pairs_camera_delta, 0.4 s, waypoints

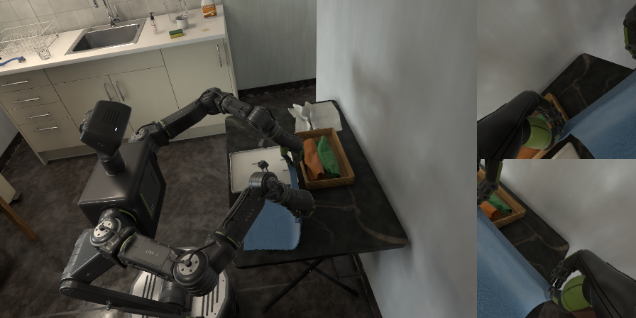R 197 178 1073, 15 73 67, 97 -22 3, 2, tips 16 39 123, 23 56 125, 6 56 125, -10 43 56, -22 42 51. L 197 15 1223, 14 73 66, -98 3 18, 0, tips 16 -45 122, 24 -52 124, 7 -54 125, -10 -43 56, -22 -42 51. Base. Camera 1029, -15 -73 -66

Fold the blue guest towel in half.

R: position x=-44 y=+11 z=+13 grip=-2 thumb thumb_x=+1 thumb_y=+11 thumb_z=-4 index index_x=-1 index_y=-6 index_z=-2 middle middle_x=+0 middle_y=-5 middle_z=-2 ring ring_x=+0 ring_y=+0 ring_z=+0 little little_x=+0 little_y=+0 little_z=+0 | L: position x=-43 y=+13 z=+15 thumb thumb_x=+0 thumb_y=-8 thumb_z=-4 index index_x=-1 index_y=+4 index_z=-2 middle middle_x=-1 middle_y=+6 middle_z=-3 ring ring_x=+0 ring_y=+0 ring_z=+0 little little_x=+1 little_y=+0 little_z=+0 | base forward=+0 left=+0 turn_left=+0.0
